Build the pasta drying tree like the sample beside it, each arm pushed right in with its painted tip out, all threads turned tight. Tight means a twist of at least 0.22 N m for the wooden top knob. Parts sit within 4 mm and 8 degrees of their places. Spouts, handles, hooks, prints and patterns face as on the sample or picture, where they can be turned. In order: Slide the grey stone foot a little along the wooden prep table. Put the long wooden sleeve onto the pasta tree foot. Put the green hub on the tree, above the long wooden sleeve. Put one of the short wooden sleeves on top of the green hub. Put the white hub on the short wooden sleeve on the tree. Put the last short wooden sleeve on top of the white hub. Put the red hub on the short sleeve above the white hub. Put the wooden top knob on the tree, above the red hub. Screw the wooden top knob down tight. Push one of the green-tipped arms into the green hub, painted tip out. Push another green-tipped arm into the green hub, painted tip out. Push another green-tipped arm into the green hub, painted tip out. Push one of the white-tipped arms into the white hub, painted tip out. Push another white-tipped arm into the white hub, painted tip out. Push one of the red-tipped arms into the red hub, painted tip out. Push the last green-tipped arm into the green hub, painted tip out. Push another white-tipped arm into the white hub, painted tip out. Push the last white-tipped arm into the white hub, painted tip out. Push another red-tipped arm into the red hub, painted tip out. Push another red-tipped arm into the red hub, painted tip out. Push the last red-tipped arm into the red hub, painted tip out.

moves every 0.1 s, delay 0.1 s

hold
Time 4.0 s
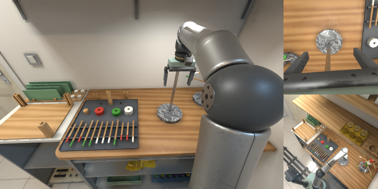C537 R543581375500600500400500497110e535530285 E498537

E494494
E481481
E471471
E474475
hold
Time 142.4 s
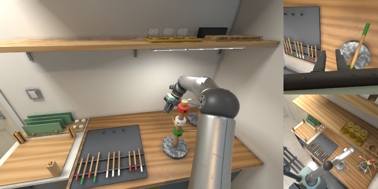C531 R533625400463593492585537538023e551548316 E491530

R462511481514469498500e489486484
R464515479513469498500
R465517479512468498500
R466518479512468497500
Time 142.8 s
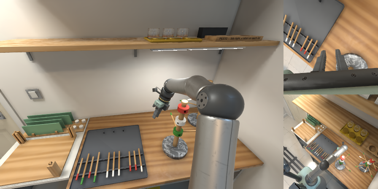C531 R516631391469595495556522580023e546543309 E491530

R467519479512468497500
R467519479511468497500
R467520479510468496500
R467519478510468496500e493499499
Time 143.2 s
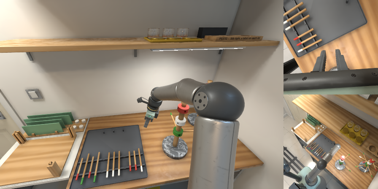C531 R503638383474597498516506598023e542541307 E491530

R466519478509468496500
R467519479508468496500
R466518479508467496500
R466517479508467495500
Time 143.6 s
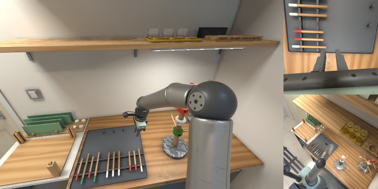C531 R486648372482598501460492591023e537541307 E491530

R466517479507467495500
R465517479506467495500
R465517479506467495500e483508512
R465516479505467494500e482509513
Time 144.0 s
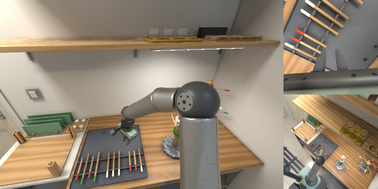C531 R472655364488599504424488563023e531542310 E491530

R464515479505467494500e477510513
R461516479504468494500e473511512
R459516477503470494500e469514513
R455517476503475495500e466516512
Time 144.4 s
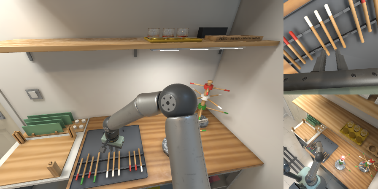C531 R456662354494600507402493517023e521547316 E491530

R453516475502480496500e463518510
R461514480501488497500e469516506
R473510487e478511503
R487505493500499500500
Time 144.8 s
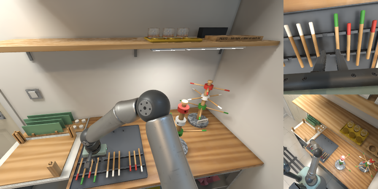C531 R435669343499600509401500485023e504555321 E491530

hold
hold
hold
R500510501
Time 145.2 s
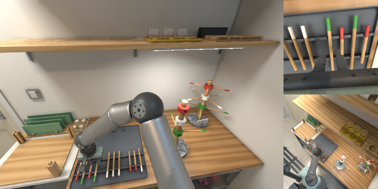C531 R433670342499600509401500485023e503556321 E491530

R500521503
R500523503
R500519502
R501511501
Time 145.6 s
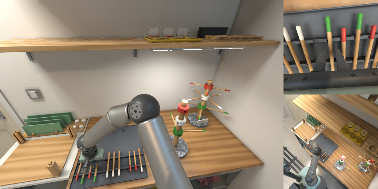C531 R433677343499600508401500485023e500559323 E491530

hold
R500500500
R500500500500500500477
hold
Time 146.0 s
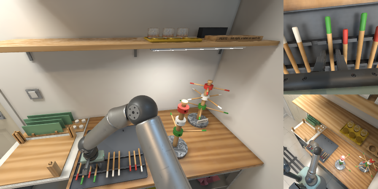C531 R433680343499600509401500485023e499560324 E491530

hold
hold
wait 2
R500491500
R504481500
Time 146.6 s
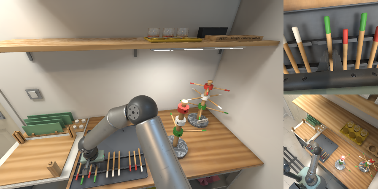C531 R433680343499600508401500485009e499560324 E491530

R517478500
R532480500e529479490
R546478500500501500500e538474485
R554475499e543471477
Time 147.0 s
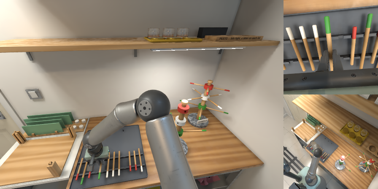C531 R443670343499600509401500485009e507553320 E491530

R557475499500502500500
R558477500499503500500
R559482500
R561488501500502499500
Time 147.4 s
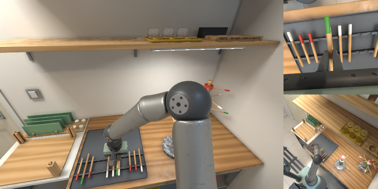C531 R472659343498600509401499488009e529538303 E491530

R562492501500503499500e526485467
R562493500500503500500
R562492501500503500500
R561491501
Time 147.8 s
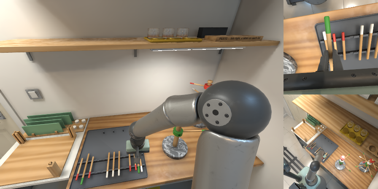C531 R500655343499600509400499493009e538532287 E491530

R562490501499502499500
R563490501499503499500
R562489500500502499500
R561488501500502499500
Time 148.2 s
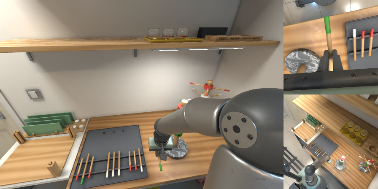C531 R524652344499600508400500496009e538530277 E491530

R560488501500502499500
R557489502
R545492502
R531495503
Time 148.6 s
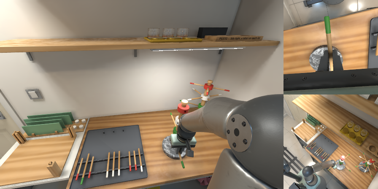C531 R550647344500600509400500498009e537529272 E491530

R516497502
R504499500500500500500
hold
hold
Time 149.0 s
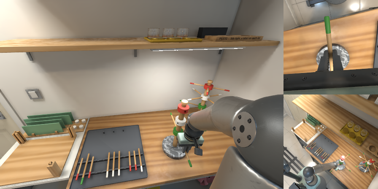C531 R556646345500600509400500498009e540529272 E491530

hold
hold
hold
R499500501
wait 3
R500500503
R500500506500501500500
